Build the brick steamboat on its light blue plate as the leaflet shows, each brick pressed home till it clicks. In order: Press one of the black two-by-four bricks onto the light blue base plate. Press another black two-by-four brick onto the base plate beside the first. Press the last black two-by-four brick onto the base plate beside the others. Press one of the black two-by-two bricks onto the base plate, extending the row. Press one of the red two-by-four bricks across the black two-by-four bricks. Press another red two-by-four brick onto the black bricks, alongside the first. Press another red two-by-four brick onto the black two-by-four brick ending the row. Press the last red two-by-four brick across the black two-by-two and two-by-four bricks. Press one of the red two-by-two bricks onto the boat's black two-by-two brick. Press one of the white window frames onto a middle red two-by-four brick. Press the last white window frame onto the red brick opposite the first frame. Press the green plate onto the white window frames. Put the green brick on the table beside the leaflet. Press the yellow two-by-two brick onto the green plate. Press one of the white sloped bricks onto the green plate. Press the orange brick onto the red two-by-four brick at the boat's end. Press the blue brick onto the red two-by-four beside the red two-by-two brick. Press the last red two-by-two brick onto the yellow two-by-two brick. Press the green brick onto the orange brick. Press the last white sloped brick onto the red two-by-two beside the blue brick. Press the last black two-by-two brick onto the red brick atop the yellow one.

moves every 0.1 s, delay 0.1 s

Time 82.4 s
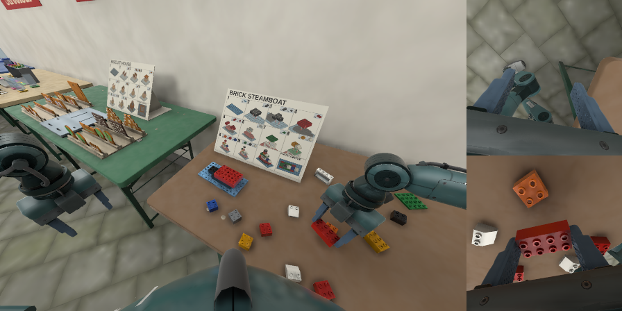C540 R559606300479597491539500408063e630542255 L408594302500600500553500585073e364538240 E500540

R449494542500523500500e471502557
R450494542501523500500
R450493541501523500500
R450493541501523501500
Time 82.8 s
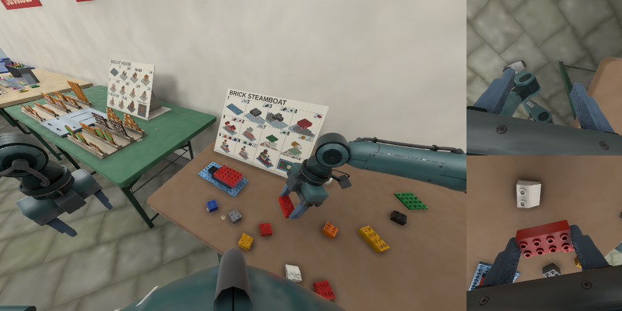C540 R537603318477597498506500400063e618542280 L408594302500600500553500585073e364538240 E500540

R450493541500523501500
R451494541500524500500
R451494542501524500500
R451494542501523500500e448494528
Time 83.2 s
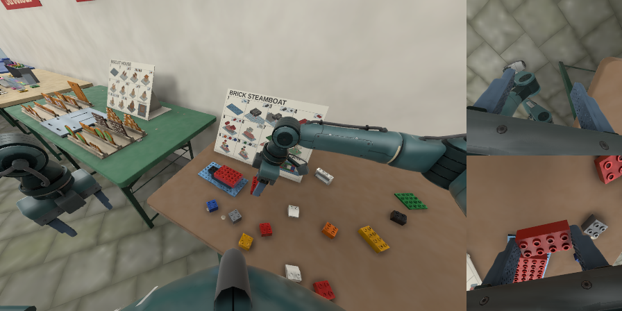C540 R515601335478597506472499404063e598543298 L408594302500600500553500585073e364538240 E500540

R451494541501522500500
R451493541501519500500
R453495540500515500500
R457506538500509501500
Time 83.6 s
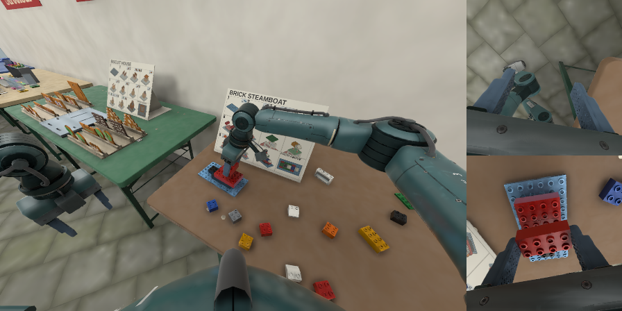C540 R494598353481597512445500416063e574541309 L408594302500600500553500585073e364538240 E500540

R462518532501504501500
R477526521
R491526510
R500517503
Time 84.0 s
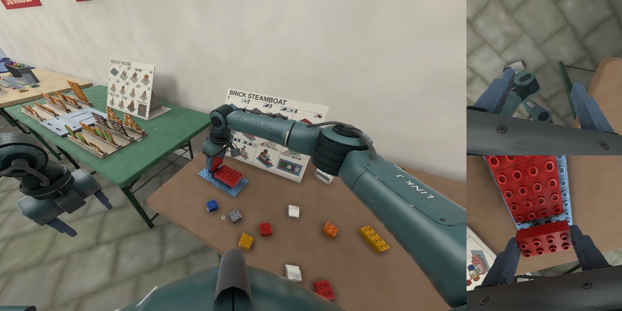C540 R480605364481597514440500420063e551545311 L408594302500600500553500585073e364538240 E500540

hold
hold
hold
R503503499500500499500
R504504497
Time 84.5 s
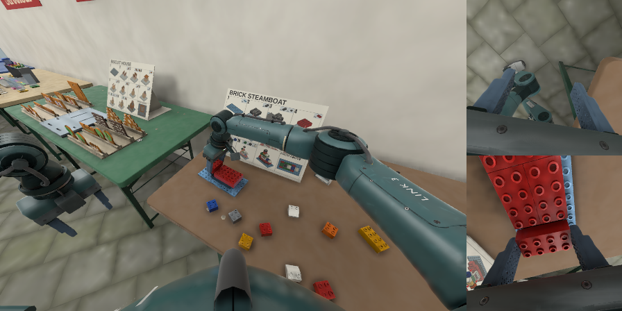C540 R480608364481597514441500420063e550547311 L408594302500600500553500585073e364538240 E500540

R503504497
R501503499
R501504500e499497501
R501505500e498499501
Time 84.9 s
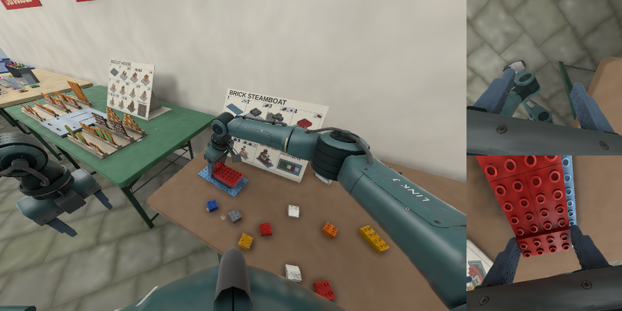C540 R481610363482597514440501420063e551548311 L408594302500600500553500585073e364538240 E500540

R500510500
R500516500
R500518500
hold
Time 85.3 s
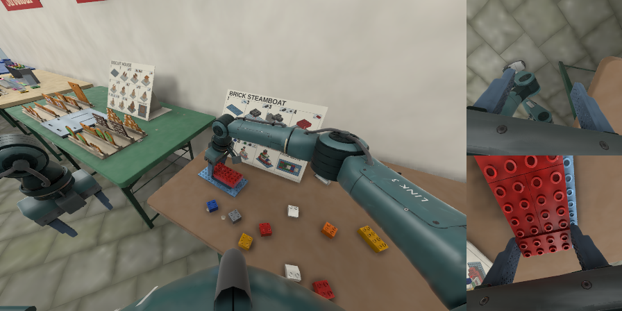C540 R481611364481597514441500420063e551548311 L408595302500600500553499585073e363538241 E500540

hold
hold
R501508500
R501500499
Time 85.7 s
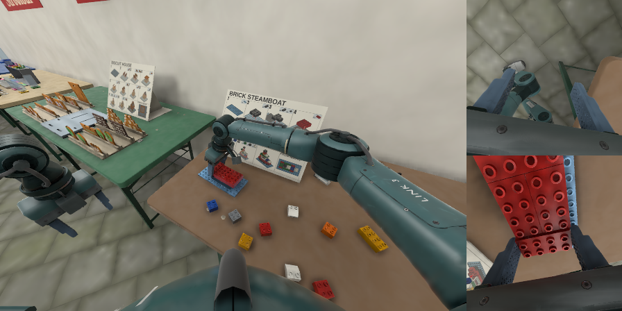C540 R481611364481597515441501420063e551549311 L408595302500600500553499585073e363538241 E500540

R500498500
R500497500
hold
hold
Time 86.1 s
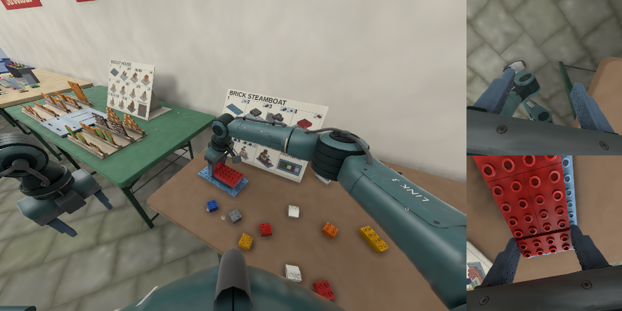C540 R481611363482597514441500420063e551548311 L408594302500600500553500585073e364538240 E500540

R500508500
R500516500501500501500
R500515500501500502500
R500513500500500501500
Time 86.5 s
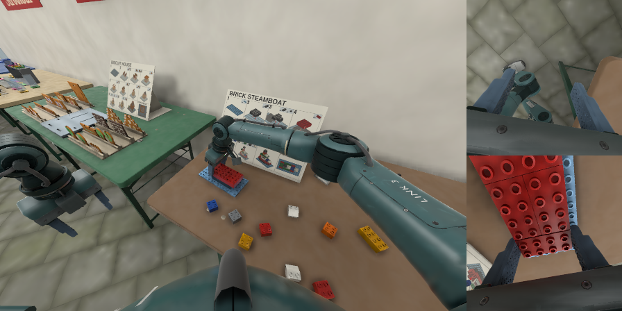C540 R481612364481597516440501420063e552549311 L408594302500600500553499585073e363538241 E500540

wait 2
R500514500
R500513500
R500507500
R500500500499500499510
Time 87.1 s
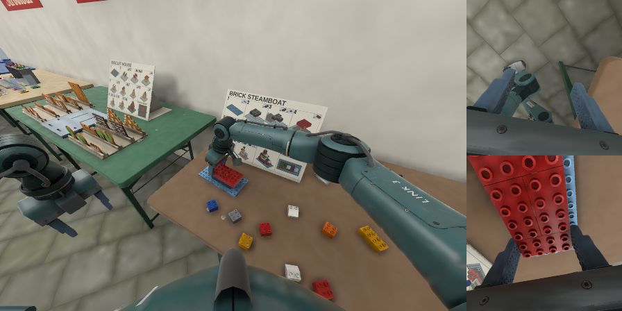C540 R481612364480597516440501420063e553550311 L408595302500600500553500585073e363538241 E500540

R500498500
hold
hold
hold
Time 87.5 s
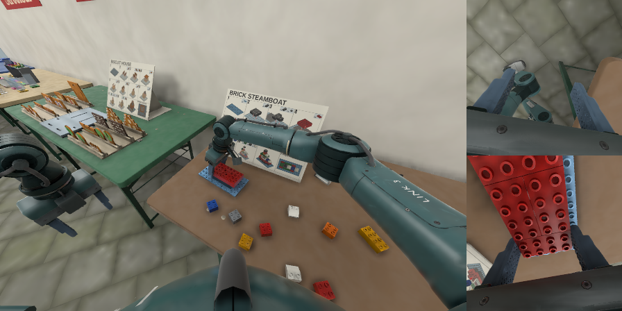C540 R482612363480597515440501420063e553549311 L408594302500600500553500585073e364538240 E500540

hold
hold
hold
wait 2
R501486499e504491501 L511499500500500500480
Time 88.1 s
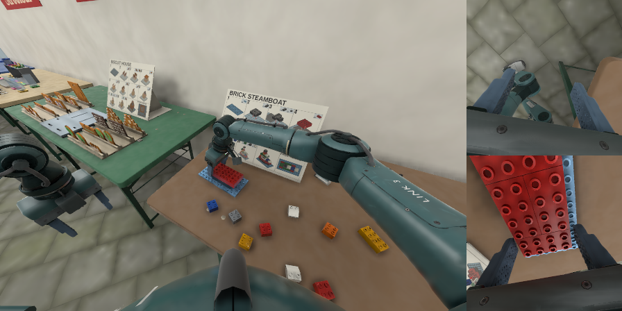C540 R482611363481597515440501420073e553549311 L408595302500600500553500585073e364538240 E500540

R505472498500500500512e510483502 L525498501
R521465496e526480502 L542501502500497500500
R539468492e544483499 L555506503500494500500
R554478490e557488494 L562508503500490500500e518486560
